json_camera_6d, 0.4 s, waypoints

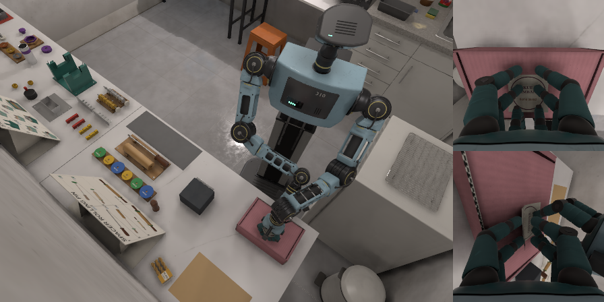R 209 296 1193, -44 87 20, -30 6 -95, 11, tips 19 -17 130, 19 11 130, -19 11 130, -19 -14 130. L 174 339 1172, -12 60 79, -80 -53 28, 18, tips 19 17 131, 19 -17 131, -19 -17 131, -19 17 131. Base. Camera 1253, 7 -54 -84
{"right": {"position": [0.209, 0.296, 1.193], "rotation": [0.843, 0.483, -0.237, -0.302, 0.061, -0.951], "gripper": 0.011, "thumb": [0.019, -0.017, 0.130], "index": [0.019, 0.011, 0.130], "middle": [-0.019, 0.011, 0.130], "ring": [-0.019, -0.014, 0.130]}, "left": {"position": [0.174, 0.339, 1.172], "rotation": [-0.585, 0.598, -0.548, -0.802, -0.529, 0.279], "gripper": 0.018, "thumb": [0.019, 0.017, 0.131], "index": [0.019, -0.017, 0.131], "middle": [-0.019, -0.017, 0.131], "ring": [-0.019, 0.017, 0.131]}, "base": [0.000, 0.000, 0.000]}

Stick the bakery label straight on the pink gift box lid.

{"right": {"position": [0.213, 0.292, 1.195], "rotation": [0.954, 0.281, -0.107, -0.149, 0.130, -0.980], "gripper": 0.000, "thumb": [0.019, -0.009, 0.129], "index": [0.019, 0.002, 0.128], "middle": [-0.019, 0.002, 0.128], "ring": [-0.019, -0.007, 0.129]}, "left": {"position": [0.174, 0.344, 1.182], "rotation": [-0.584, 0.594, -0.554, -0.801, -0.532, 0.273], "gripper": 0.018, "thumb": [0.019, 0.017, 0.131], "index": [0.019, -0.017, 0.131], "middle": [-0.019, -0.016, 0.133], "ring": [-0.019, 0.019, 0.132]}, "base": [0.000, 0.000, 0.000]}
